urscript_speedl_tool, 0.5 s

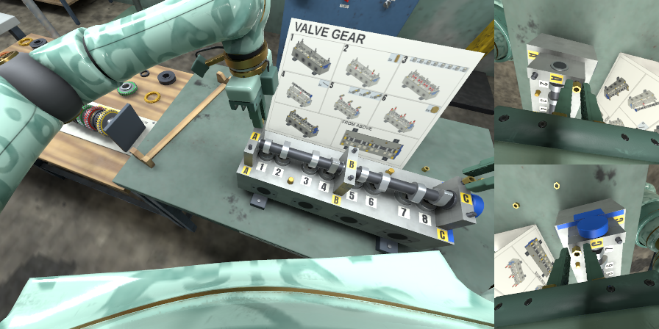R 417 330 154, -19 98 6, -35 -1 -94, 22. L 27 329 297, 20 98 -6, 34 -1 94, 14. Base. Head -3 61. Camera 519, 0 87 49, 100 0 0

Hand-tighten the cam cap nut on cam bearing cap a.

speedl(in_tool([-0.003, 0.001, 0.003, 0.01, 0.19, 0.00]), a=5) # right
rq_move(203) # right
speedl(in_tool([-0.003, -0.001, 0.001, 0.01, 0.20, 0.00]), a=5) # left
rq_move(203) # left
set_base([0.000, 0.000, 0.000])
set_head([0.00, 0.00])
